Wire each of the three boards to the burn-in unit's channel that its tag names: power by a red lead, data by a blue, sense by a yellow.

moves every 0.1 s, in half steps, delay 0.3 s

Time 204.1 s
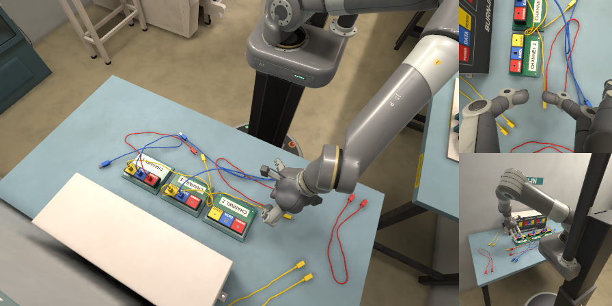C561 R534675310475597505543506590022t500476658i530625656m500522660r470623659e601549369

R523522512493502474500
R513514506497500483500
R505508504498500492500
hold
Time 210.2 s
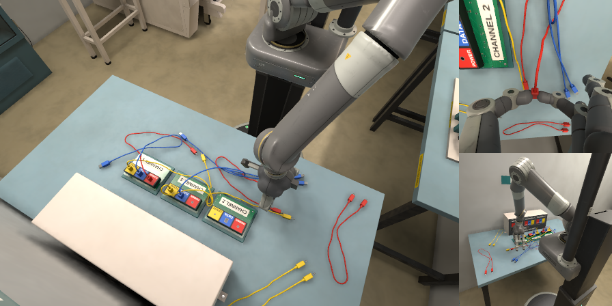C561 R530686320505600505551493586007t500483657i530597676m500513660r470597676e579543357

R412490490516498530500
R418492492518498533500
R422494491519498540500
R429498492522496543500
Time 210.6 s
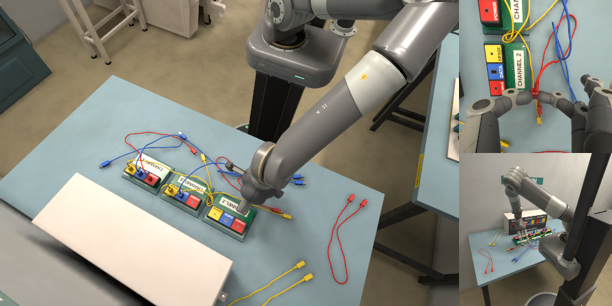C561 R512684318486598515551494586007t500483657i530595676m500513660r470596676e584554353

R435500493524496546500
R439504493524496551500
R446510493524496551500
R456516497521496541500
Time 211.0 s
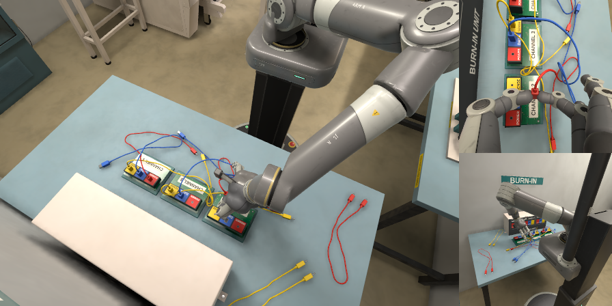C561 R495682317457585530551496586007t500483657i530595676m500513660r470596676e593575349

R461520498516498530500
R471522502508500516500t500509495i500499500m500484491r500499500
R479520501t500506497i500498501m500490495
R491512501t500504498m500492497r500499500
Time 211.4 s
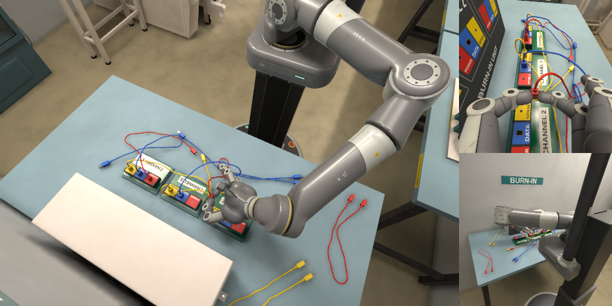C561 R484685316432561541550498586007t500483657i530595676m500513660r470596676e597600348

R498504501500498500500i500500501m500492496r500499500
Ri500501500
hold
hold
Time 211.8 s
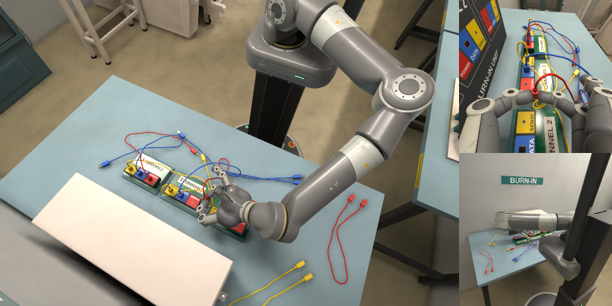C561 R482688316432560541550498586008t500482657i530594677m500513661r470594676e596604347

R487502501t500507496i500501499m500487493r500502499
R472504501t500509495m500485491
R463504501m500484491r500501500
R461506501501500502500
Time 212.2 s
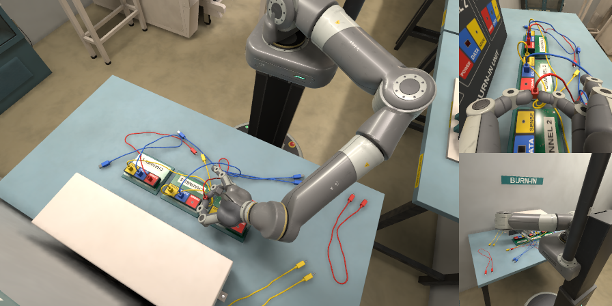C561 R481688316431560541550498587007t500482657i530594677m500513661r470594676e596604347

R465508500
R469512500
R481514500
R492516502
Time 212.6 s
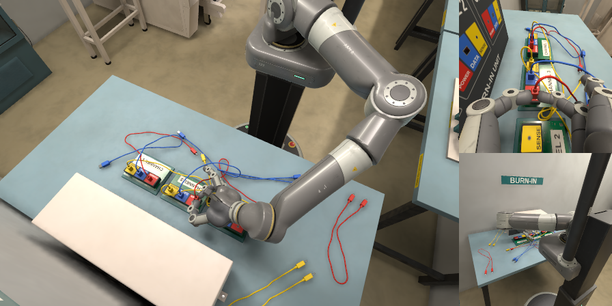C561 R473689316431560541550498586007t500483657i530595676m500513660r470595676e590607344

R498514501
R500512500
R500512500
R500510500
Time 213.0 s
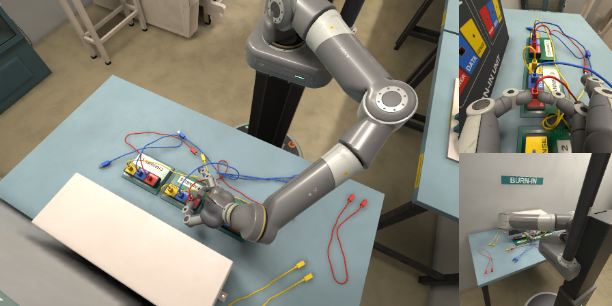C561 R470693316431560541550498587007t500483657i530595676m500513660r470595676e588609343

R500508500t500510495i500499500m500483490
Rt500512494m500480488
Rt500514493m500477486
Rt500515491m500474483
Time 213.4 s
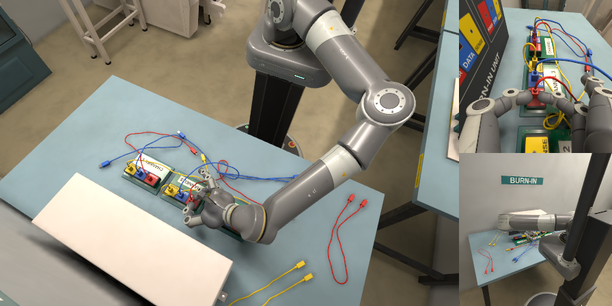C561 R470694316431559541550498587007t500483657i530594676m500513660r470595676e588610343

R500506500t500518489m500470479
R498510501t500519489m500469478
R497514502
R497518502
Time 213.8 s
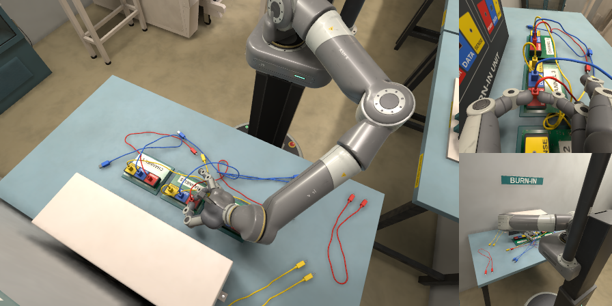C561 R470694316431560541550498587006t500483657i530594676m500513660r470595676e588610343

R497520502
R497516502
R497516502
hold
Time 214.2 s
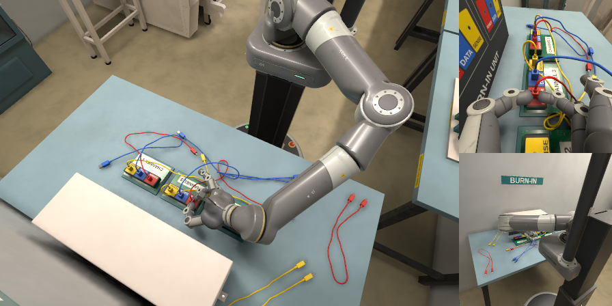C561 R470695316431559541550498587006t500484657i530594676m500513660r470595676e587611343

hold
R497518502
R497520502
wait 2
R498510501
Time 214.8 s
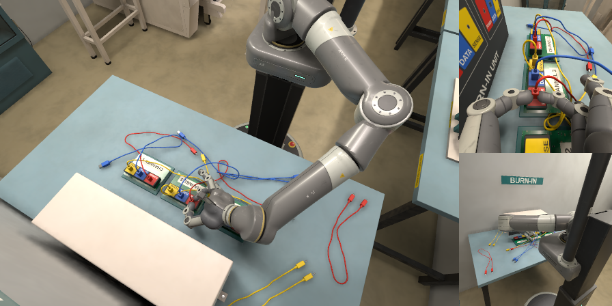C561 R470696316431560541550498587006t500484657i530594676m500513660r470595676e587611343

R500500500t500518489i500501500
R500498500t500513492i500508496m500477485r500507496
Rt500503498i500517491m500493495r500517491
Rt500496501i500522487m500505500r500521487
Rt500494501i500518489m500507500r500520487
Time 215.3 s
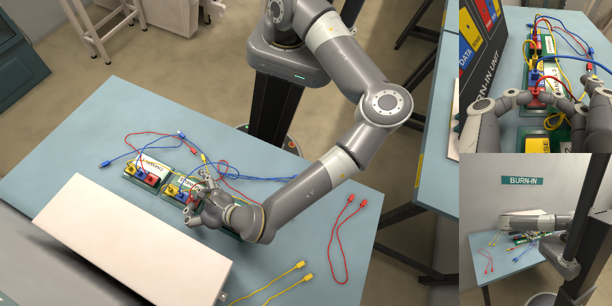C561 R470695316431560541550498587006t500484657i530595676m500513660r470595676e588611343

R498500501t500494501i500514490m500507500r500514489
Ri500510492m500505500r500510492
Rt500499500m500502500
R502498499t500498500m500502500
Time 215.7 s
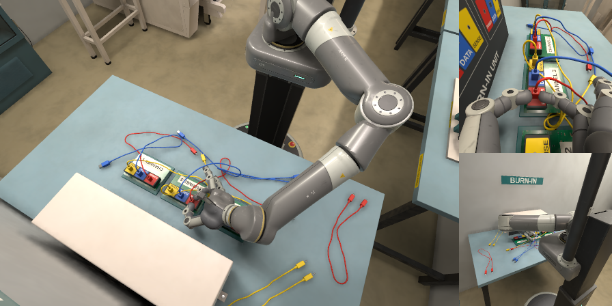C561 R470695316431560541550498587014t500480657i530617663m500518660r470617663e587611343

R514490492r500501499
R528482485499500498500m500501500
R540478481490496492500
R544476480481492484500
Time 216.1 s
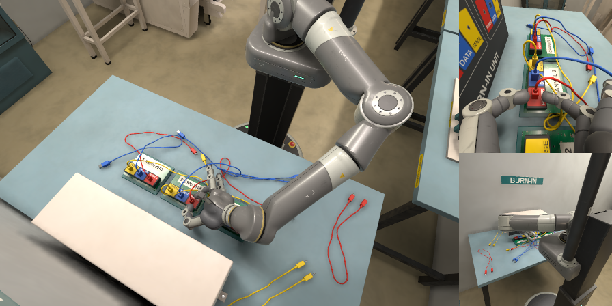C561 R470695316431560541550498587021t500477657i530624657m500521660r470624657e588610343

R548474478475490478500
R548476478472488473500
R548480478473488474500
R541480479475490478500
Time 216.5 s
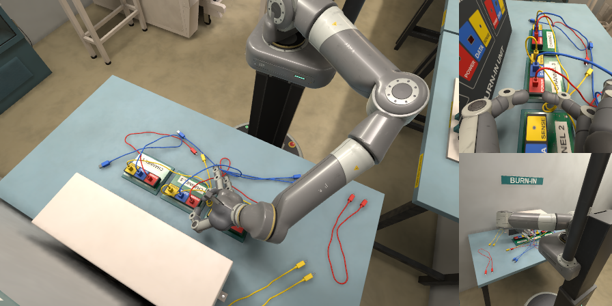C561 R479690311435569532546503589022t500476658i530625657m500522660r470624657e594597346

R538484482483494484500
R530488484489496490500
R518494491
hold
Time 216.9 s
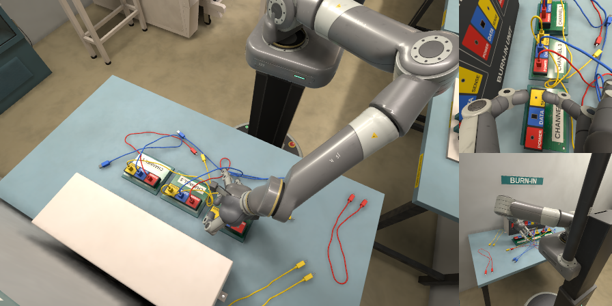C561 R490686306447584511540513591022t500476658i530625657m500522660r470625657e596578349

hold
hold
hold
hold
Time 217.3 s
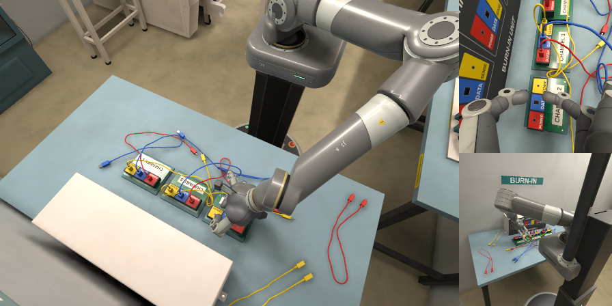C561 R493685304449586508539515591022t500476658i530625657m500522660r470625657e596575351

R514492508500500493500t500498500m500502500
R532484518500498484500
R549486531498496473500
R564494540497494464500
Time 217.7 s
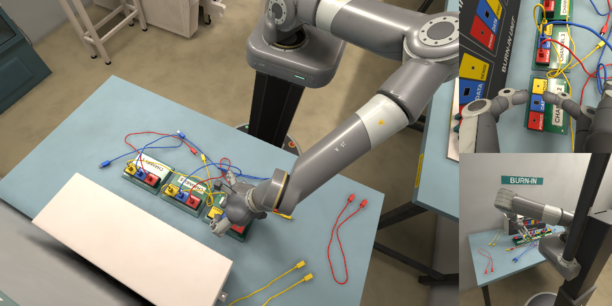C561 R495684305452588508540513591024t500476657i530625657m500523660r470625657e596573351

R576500545500490465500
R587502550502488468500
R593504553503486475500
R596504554504484479500
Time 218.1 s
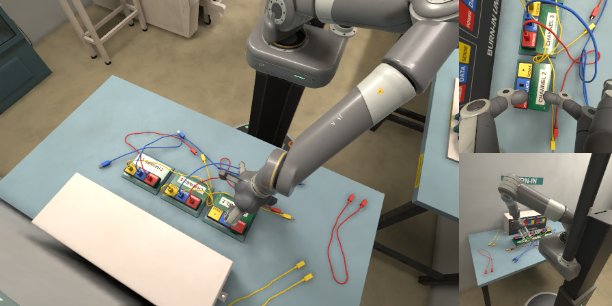C561 R508683313471596505537507593026t500475657i530625657m500524660r470625657e590554356

R594504555503484482500
R594504555503482482500
R593506553502478480500
R591506550502476480500
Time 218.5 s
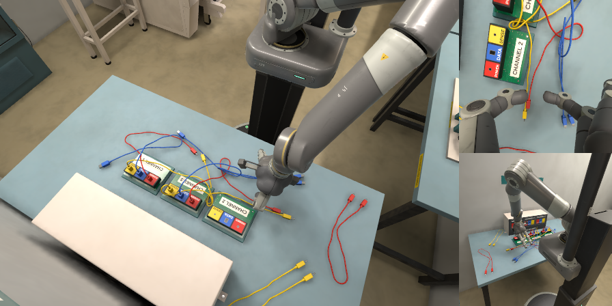C561 R530684325487599504526500597026t500474657i530625657m500524660r470625657e589542365

R584508550501474478500
R577512546498472478500
R562514537496472482500
R547516527494476487500
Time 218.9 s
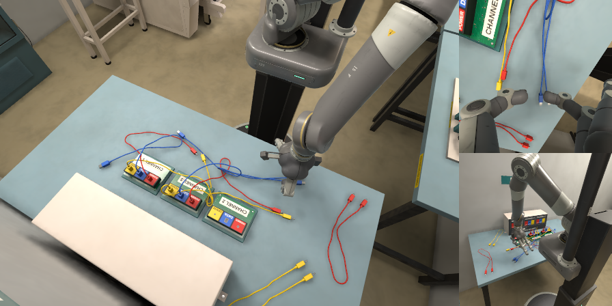C561 R553686338502600503505497600026t500474657i530625657m500524660r470625657e586532372

R527520517498484492500
R509524506
R501516502
hold
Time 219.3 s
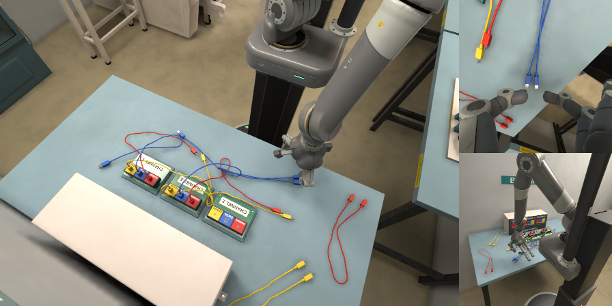C561 R562690343510600501489500599026t500474657i530625657m500524660r470625657e581530372

hold
hold
R499500498
hold
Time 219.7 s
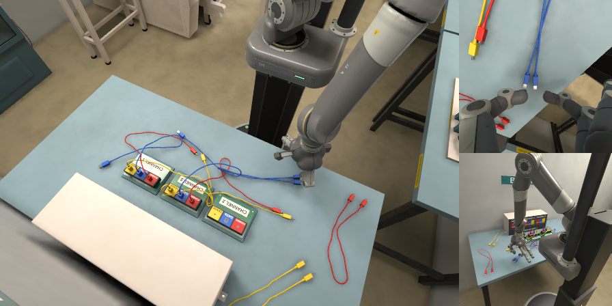C561 R562691343510599501489500599026t500474657i530625657m500524660r470625657e580531370

R500500500
hold
R503502501
R511506503501498495500
R521512504505494490500
